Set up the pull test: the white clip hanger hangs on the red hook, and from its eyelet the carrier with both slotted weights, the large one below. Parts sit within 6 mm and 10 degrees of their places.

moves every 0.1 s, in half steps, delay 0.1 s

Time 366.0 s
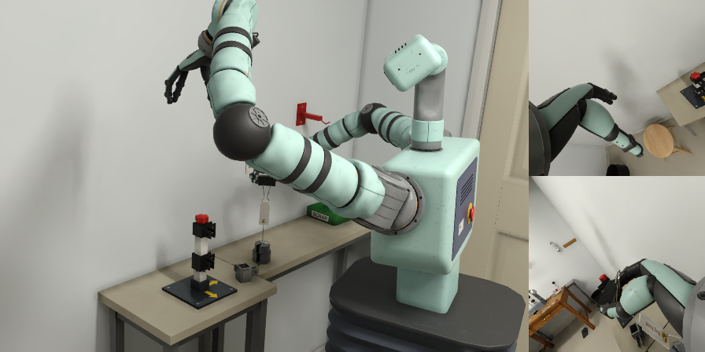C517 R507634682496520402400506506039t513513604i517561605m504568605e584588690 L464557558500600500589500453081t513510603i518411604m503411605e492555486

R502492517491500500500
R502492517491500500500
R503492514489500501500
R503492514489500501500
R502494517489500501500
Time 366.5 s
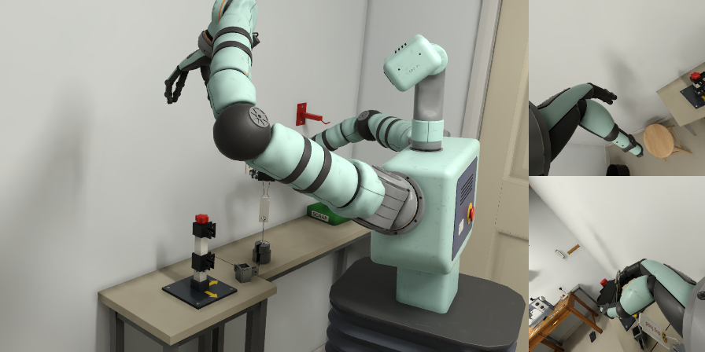C517 R507632687496511401400506505039t513513604i517561605m504568605e582593690 L464557558500600500589500453081t513510603i518411604m503411605e492555486

R501494515488500499500
R501494515488500499500
R503494514491500500500
R502494508494502501500
R503496501
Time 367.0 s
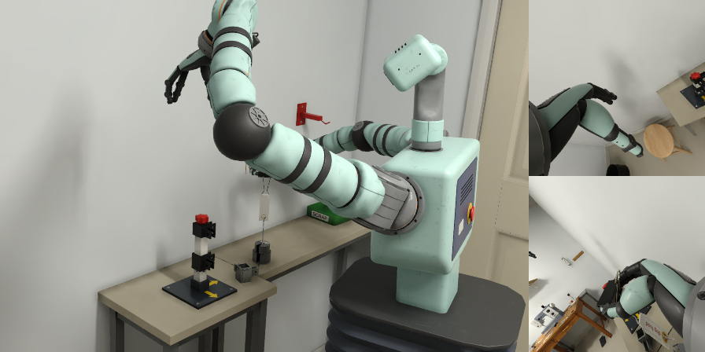C517 R507631692495501400400507505039t513513604i517561605m504568605e579601688 L464557558500600500589500453081t513510603i518411604m503411605e492555486

R504494498498500501500
hold
hold
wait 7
R503494496
R503492496
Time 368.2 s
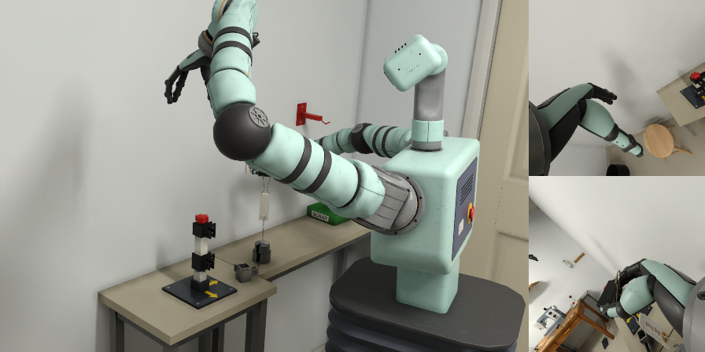C517 R507631693495500400400507505039t513513604i517561605m504568605e579601688 L464557558500600500589500453081t513510603i518411604m503411605e492555486

R503488496
R503482496
R504478498500502500500
R504474498500504500500
R507470501501508502500t504515498i502492499m500490497
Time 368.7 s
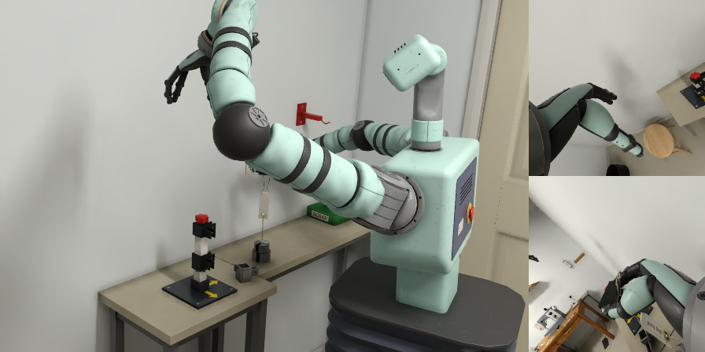C517 R507628693494500400400507506039t509513604i516561605m504568605e581597689 L464557559500600500589500453081t513510603i518411604m503411605e492554486

R510468502501510502500
R514472506500516500500t506515498
R516474510500522500500
R518478513502526499500
R520484517502530499500
